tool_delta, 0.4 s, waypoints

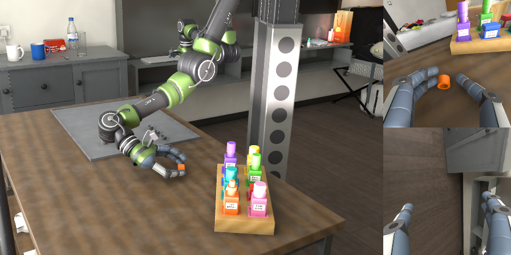R -66 495 2176, -33 77 54, -40 -63 66, 126, tips 0 -75 146, 12 74 147, -12 74 147. L -22 550 1106, 91 39 15, 4 28 -96, 33, tips 0 25 146, 12 -25 147, -12 -25 147. Base. Camera 574, 1 36 93, 100 -2 0

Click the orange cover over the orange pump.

R500500500 L520492498481442499499t500499500i500501500m500500500 B500500500
